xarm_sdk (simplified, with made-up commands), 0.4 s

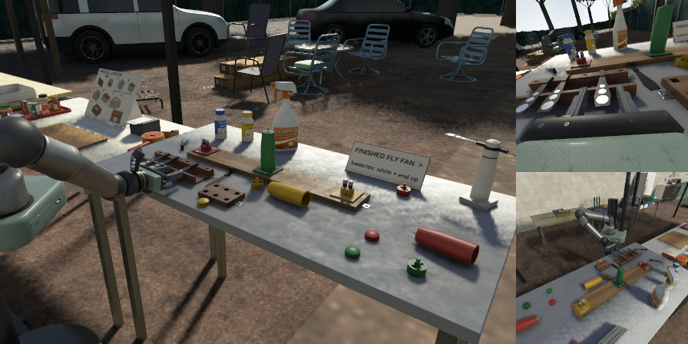R 492 187 40, 60 79 -14, 79 -61 -6, 51. Base. Camera 762 -984 566, 1 91 -41, 100 -1 0
arm.set_servo_cartesian([491.9, 187.3, 39.7, -159.0, -81.1, 31.5])
arm.set_gripper_position(390)
base.move(0.0, 0.0, 0.0)

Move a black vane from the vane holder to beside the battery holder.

arm.set_servo_cartesian([491.9, 187.3, 35.7, -159.5, -81.0, 31.9])
base.move(0.1, -0.1, 0.0)
